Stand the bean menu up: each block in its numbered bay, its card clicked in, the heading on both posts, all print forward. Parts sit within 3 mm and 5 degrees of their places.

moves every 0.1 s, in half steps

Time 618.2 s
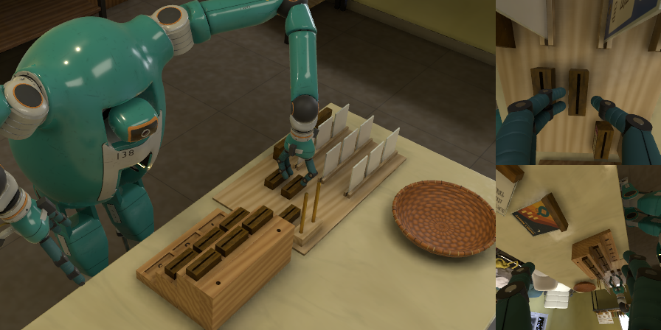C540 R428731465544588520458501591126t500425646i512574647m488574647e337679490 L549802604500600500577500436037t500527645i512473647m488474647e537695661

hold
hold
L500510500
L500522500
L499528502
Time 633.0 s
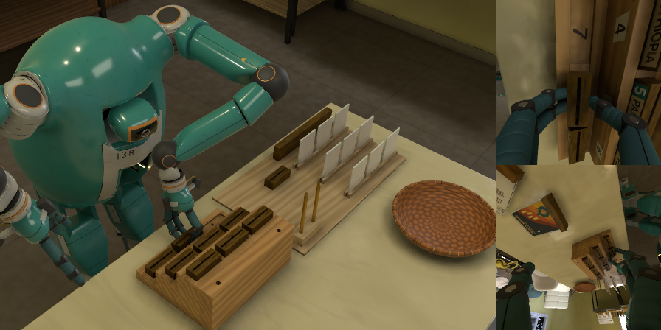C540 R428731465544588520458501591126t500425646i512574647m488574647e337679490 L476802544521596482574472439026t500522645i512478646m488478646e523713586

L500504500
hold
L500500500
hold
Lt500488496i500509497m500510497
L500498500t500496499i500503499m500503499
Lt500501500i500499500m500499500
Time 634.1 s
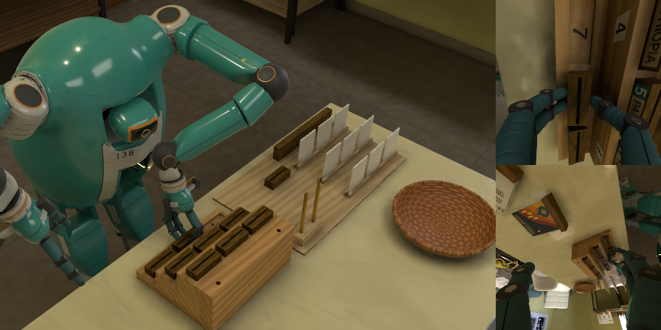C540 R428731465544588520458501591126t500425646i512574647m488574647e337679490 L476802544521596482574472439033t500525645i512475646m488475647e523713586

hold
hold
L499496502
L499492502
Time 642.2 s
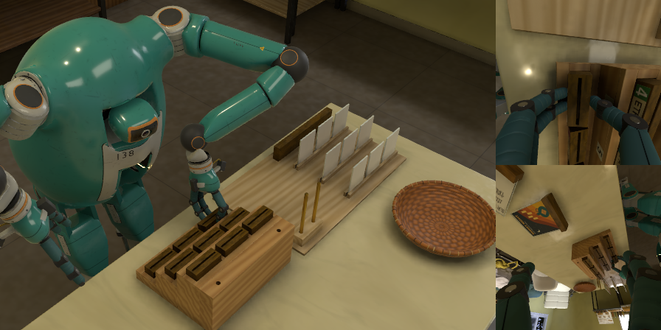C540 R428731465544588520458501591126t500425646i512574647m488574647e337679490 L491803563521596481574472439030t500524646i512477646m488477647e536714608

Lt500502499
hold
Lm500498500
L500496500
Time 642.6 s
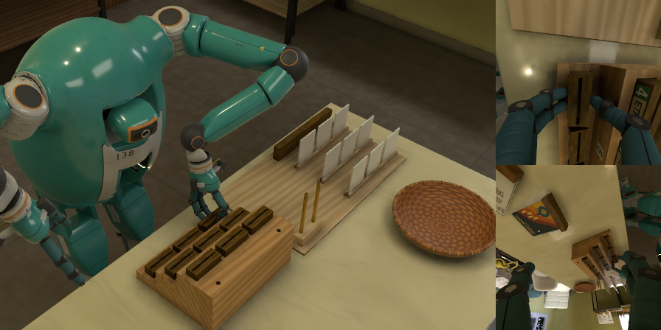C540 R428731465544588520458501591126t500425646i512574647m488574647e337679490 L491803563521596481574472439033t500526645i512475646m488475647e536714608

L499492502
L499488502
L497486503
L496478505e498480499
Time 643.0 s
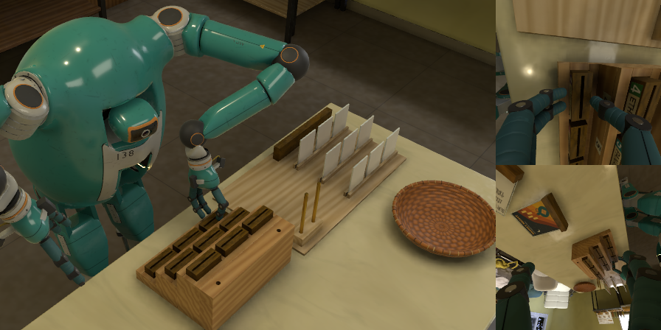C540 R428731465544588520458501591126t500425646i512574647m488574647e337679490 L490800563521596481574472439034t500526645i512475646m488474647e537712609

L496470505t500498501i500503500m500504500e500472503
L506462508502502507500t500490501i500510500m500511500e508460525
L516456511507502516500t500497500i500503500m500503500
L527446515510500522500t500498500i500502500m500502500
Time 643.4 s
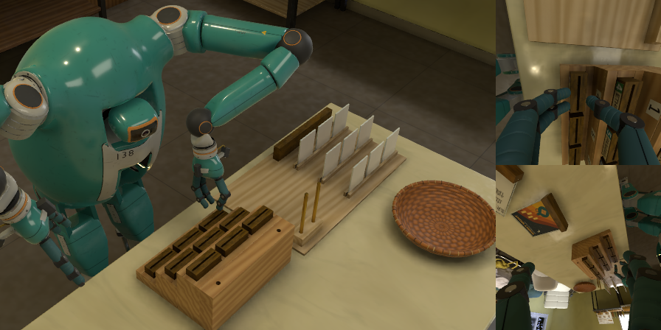C540 R428731464544588520458501591126t500425646i512574647m488574647e337679490 L492791565514598484575479437023t500520645i512480646m488480647e538704614

L531438516510500525500t500498500i500502500m500502500
L527440515510502525500t500492498i500505499m500506498
L521450513509502521500t500497500i500503500m500503500
L516464509507500516500t500498500m500502500
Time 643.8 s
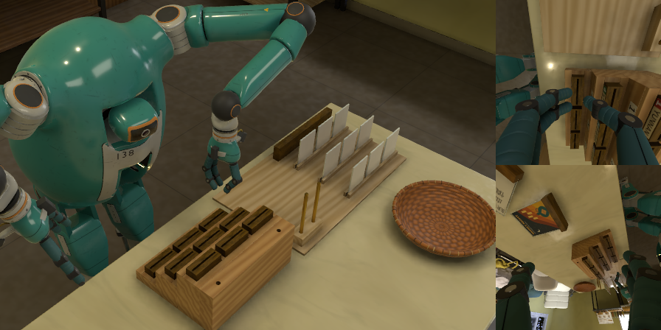C540 R428731465544588520458501591126t500425646i512574647m488574647e337679490 L497779569498600490577496436016t500516645i512483646m488483646e540693629

L512476505504500511500t500494498i500505499m500506499e498480524
L506488502t500499500i500501500m500501500
L502496501502500501500t500493497i500506498m500505498
Lt500501501i500500501m500500501
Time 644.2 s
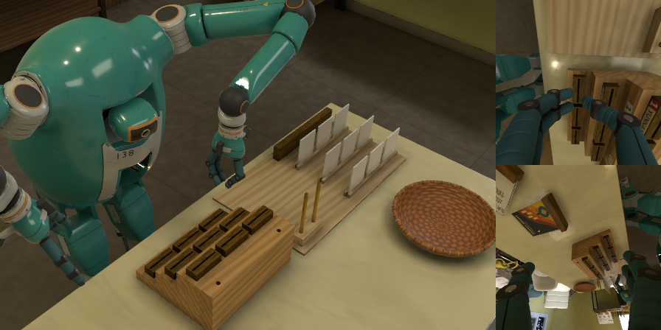C540 R428731465544588520458501591126t500425646i512574647m488574647e337679490 L498777569494599492577500436009t500512643i512486645m488487645e540691632

Lt500496499i500504499m500504499
Lt500502502i500499501m500499501
Lt500504502i500498501m500498501
hold
hold
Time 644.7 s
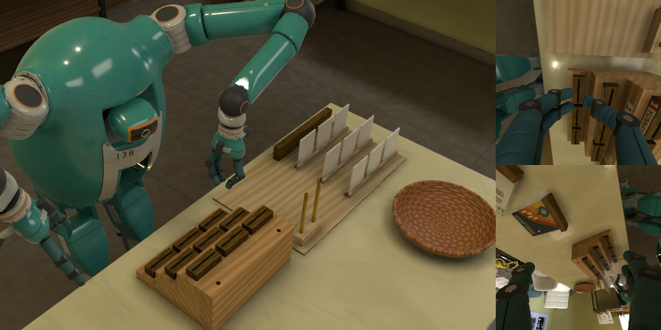C540 R428731465544588520458501591126t500425646i512574647m488574647e337679490 L498777569494599492577500436012t500515645i512486646m488486646e540691632

B500502499
B500507496
B500514492
B500522488
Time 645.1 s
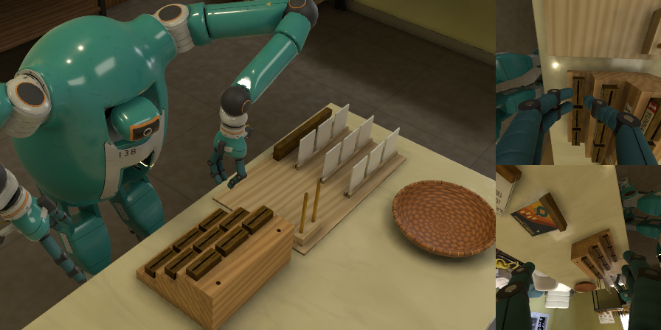C540 R428731467544588519460501592126t500425646i512574647m488574647e337679493 L500777571494600492576500435014t500516646i512485647m488485647e542691633

B500528485
L503500503 B500531483
B501533483
B501532483
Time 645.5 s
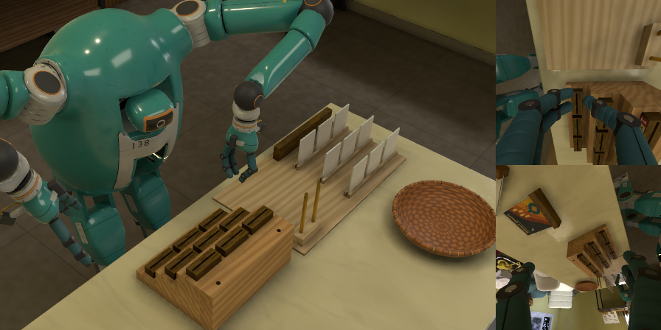C540 R430731477545588517464501593126t500425646i512574647m488574647e341679507 L508777577493599493572500431014t500516646i512485647m488485647e552691637

B501530484
B500526486
B500520489
B500512492
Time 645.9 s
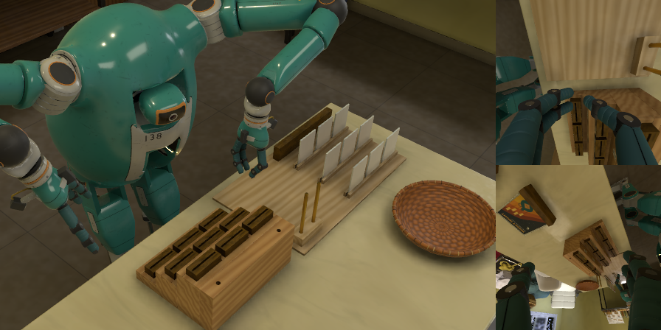C540 R432731485546588515468501595126t500425646i512574647m488574647e344679519 L514777582493599493570500428014t500516646i512485647m488485647e561691639

hold
hold
hold
hold
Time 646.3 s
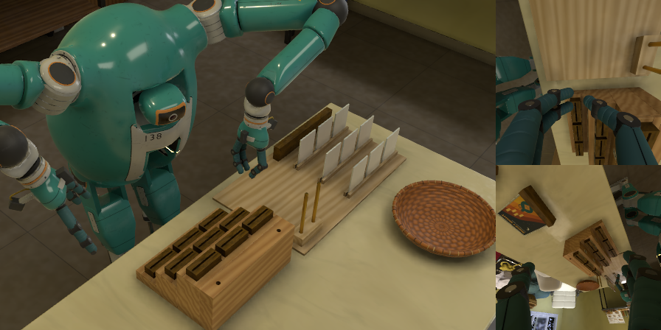C540 R432731484546588515468501595126t500425646i512574647m488574647e344679520 L513777581493600493569500428014t500516646i512485647m488485647e561691639

hold
hold
hold
hold
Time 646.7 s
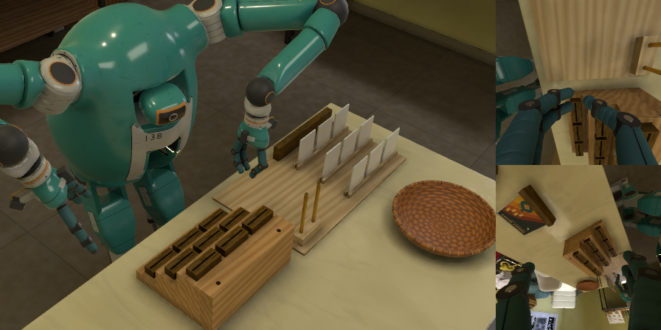C540 R432731485546588515468501595126t500425646i512574647m488574647e344679520 L513777581493599493569500428014t500516646i512485647m488485647e561691639

L511496515
L525492532499498502500
L544496553
L556502569499498502500
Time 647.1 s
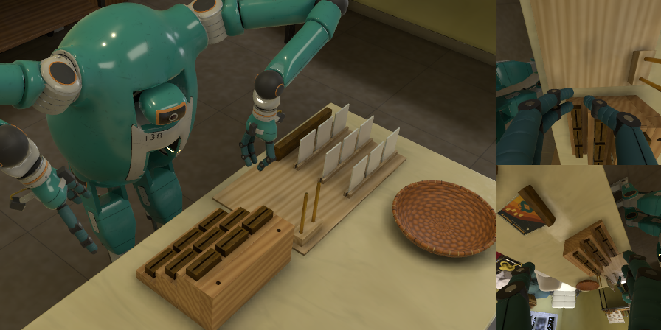C540 R432731485546588515468501595126t500425646i512574647m488574647e344679520 L520776589492599492570500429014t500516646i512485647m488485647e562690649

L566504577497496503500
L567504581497496503500
L566504583499496502500e472490618
L565502582499496502500e463488611
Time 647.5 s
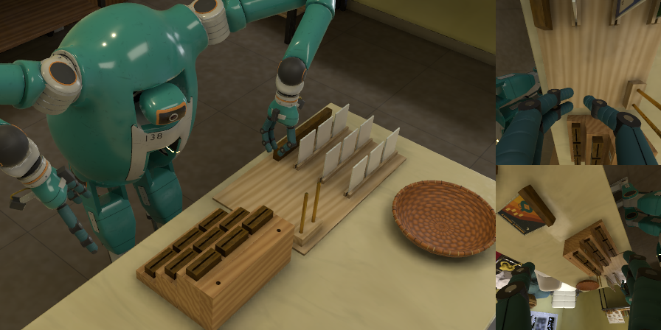C540 R432731485546588515468501595126t500425646i512574647m488574647e344679520 L534777607491599490572500431014t500516646i512485647m488485647e559689676

L566502580499496502500
L567502581499496502500
L567506581499498502500
L566506580499498502500
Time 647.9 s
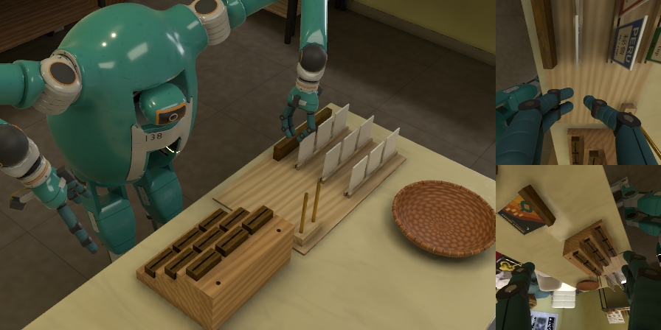C540 R432731485546588515468501595126t500425646i512574647m488574647e344679520 L549778624490599488574499433014t500516646i512485647m488485647e549689697

L566506580497496503500
L566504580
L567504581499496502500
L566504580499496502500
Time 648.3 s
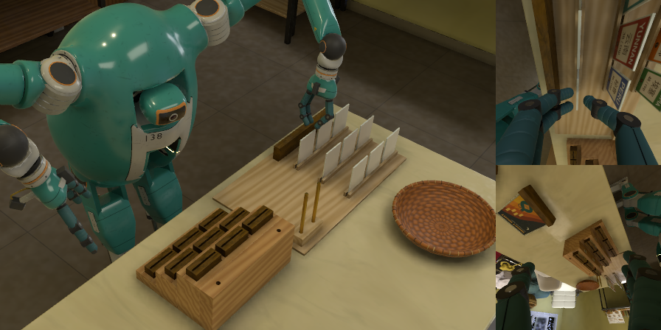C540 R432731485546588515468501595126t500425646i512574647m488574647e344679520 L563779641488598485576500435014t500516646i512485647m488485647e540687708

L560506575499498502500
L550508564499498502500
L535514543
L519520521
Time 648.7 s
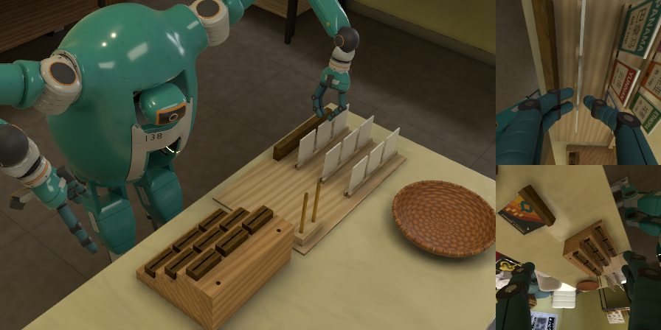C540 R432731485546588515468501595126t500425646i512574647m488574647e344679520 L572781653487598484577500436014t500516646i512485647m488485647e536687711

L508516507
hold
hold
L500500500
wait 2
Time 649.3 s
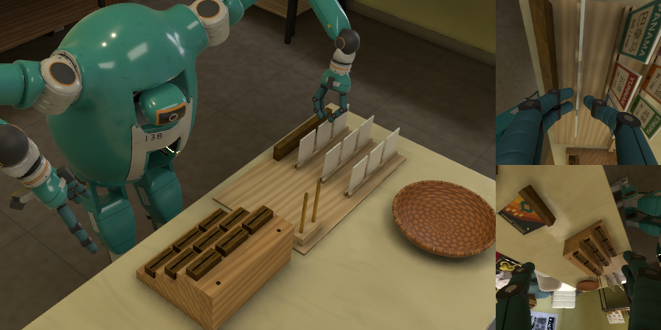C540 R432731485546588515468501595126t500425646i512574647m488574647e344679520 L573783654488598485577500436014t500516646i512485647m488485647e537687710

L500518503
L500538503498500499500
L500554503
L500560500t500495500i500504500m500504500
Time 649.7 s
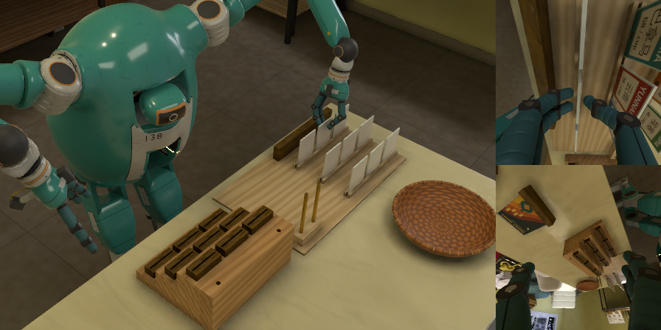C540 R432731485546588515468501595126t500425646i512574647m488574647e344679520 L573791654488598484577499436014t500516646i512485647m488485647e540688708

L500546500i500505500m500505500
L500524500t500494500i500505500m500505500
L500508500t500494500i500506500m500506500
Lt500494500i500505500m500506500
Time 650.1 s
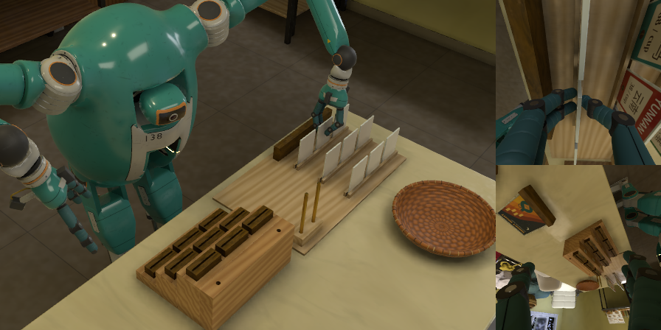C540 R432731485546588515468501595126t500425646i512574647m488574647e344679520 L573796654488598484577499436002t500510646i512490647m488491647e543690706

Lt500497500i500506500m500506500
Lt500495497i500504498m500504498
L500500500t500485492i500511494m500511494
L500496500t500476486i500517491m500517491
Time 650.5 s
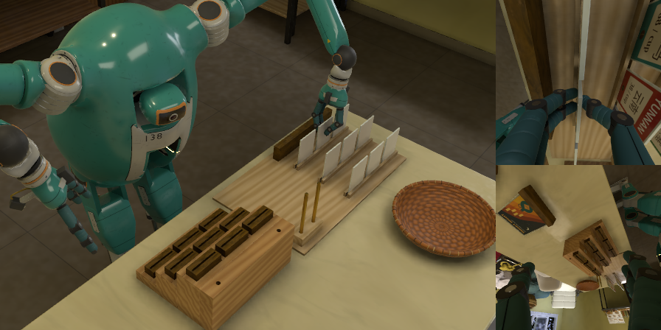C540 R432731485546588515468501595126t500425646i512574647m488574647e344679520 L573796654488598484577499436000t500508646i512492646m488492647e543690706

L500488500t500475485i500518490m500519490
L500474500
L501464496i500519491
L507458480m500519490
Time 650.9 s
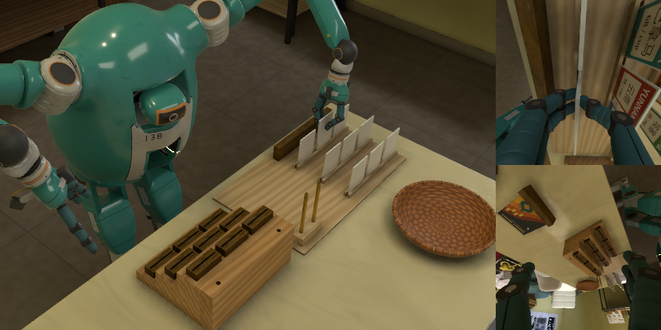C540 R432731485546588515468501595126t500425646i512574647m488574647e344679520 L573790653488598484577499436000t500507645i512492646m488493647e540688707

L510458461502500501500
L496460436
L478464415502500501500
L459470407502502501500
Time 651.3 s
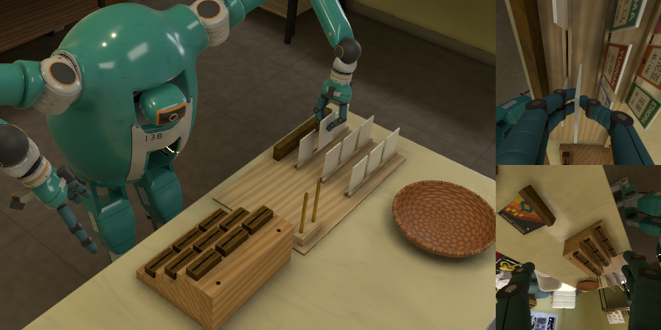C540 R432731485546588515468501595126t500425646i512574647m488574647e344679520 L571782638487598485577500436000t500507645i512492646m488493646e543688704

L450474407
L445476411e528498458
L444478412
L444476412
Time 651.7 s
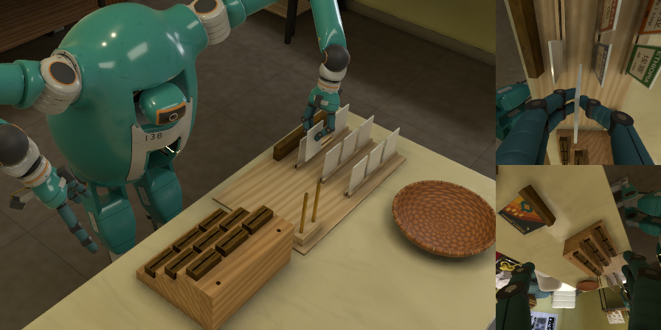C540 R432731485546588515468501595126t500425646i512574647m488574647e344679520 L559777619487598485576500435000t500507645i512492646m488493646e550688696

L439482414502500504500
L441478412
L439480414e531492421
L439480414
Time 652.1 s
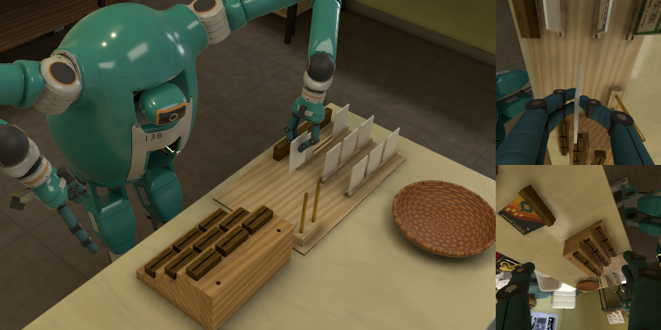C540 R432731485546588515468501595126t500425646i512574647m488574647e344679520 L546772601486598486576502435000t500507645i512492646m488493646e557688681

L441480412
L441480412
L441478412
L442480414502500501500e503484398
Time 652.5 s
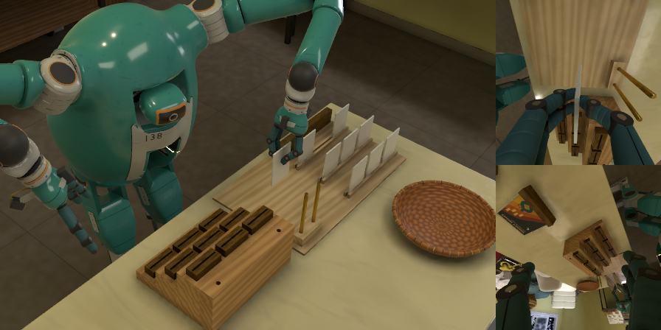C540 R432731485546588515468501595126t500425646i512574647m488574647e344679520 L533768582486598486576502435000t500507645i512492646m488493646e561686661

L442480411
L443480409
L445480411499502502500
L446478409
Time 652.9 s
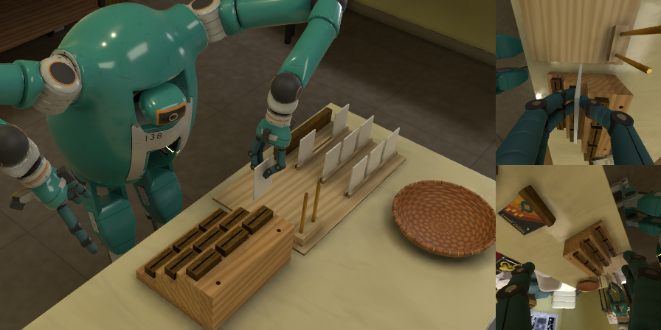C540 R432731485546588515468501595126t500425646i512574647m488574647e344679520 L521764563485598487576503435000t500507645i512492646m488493646e559684638

L446480409
L446480409e463494405
L446482409500500500500e457494408
L447482408e452500412
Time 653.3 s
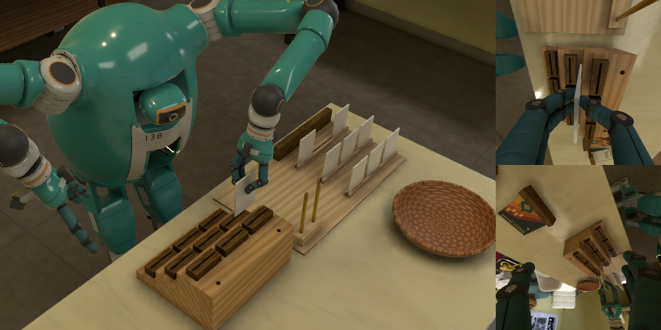C540 R432731485546588515468501595126t500425646i512574647m488574647e344679520 L509760543485598488576504435000t500507645i512492646m488493646e552683618

L447482408500500503500e449506415
L450482407
L450488407
L450484405
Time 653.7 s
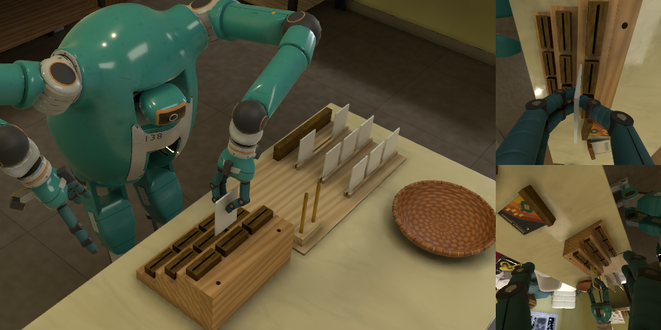C540 R432731485546588515468501595126t500425646i512574647m488574647e344679520 L499756523483598488575505434000t500507645i512492646m488493646e540685600

L453488407
L456496413500500500500
L461502422
L473510445
